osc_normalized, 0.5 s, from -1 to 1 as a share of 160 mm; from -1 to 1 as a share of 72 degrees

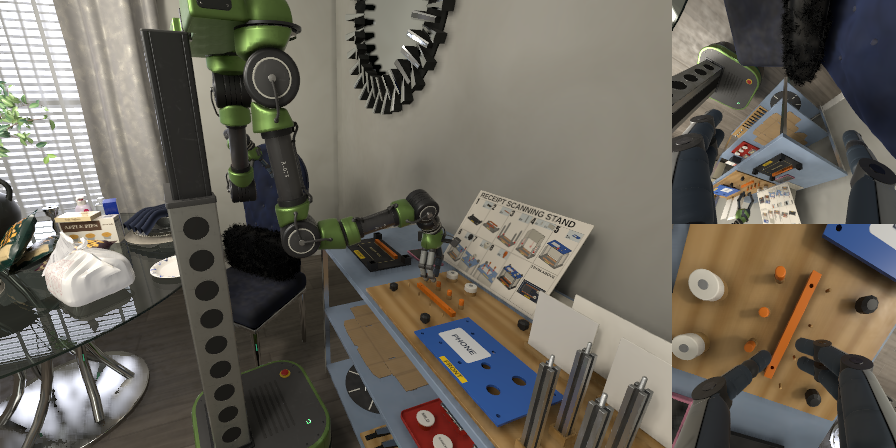R 509 -336 86, -2 -15 -99, -93 -37 8, 27, tips 0 -23 146, 12 21 147, -12 21 147. L 242 562 253, 16 -29 -94, 88 48 0, 126, tips 0 75 145, 12 -74 147, -12 -74 147. Base. Camera -163 -995 582, 43 83 -34, 89 -46 -2

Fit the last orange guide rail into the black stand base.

[-0.069, -0.315, -0.110, -0.002, 0.000, -0.298, 0.57, 0.000, 0.000, 0.000, 0.000, 0.000, 0.000, 0.000, 0.000, 0.000, 0.000, 0.000, 0.000, 0.000, 0.000, 0.000, -1.00, 0.000, 0.000, 0.000, 0.000, 0.000, 0.000, 0.000, 0.000, 0.000, 0.000, 0.000, 0.000]
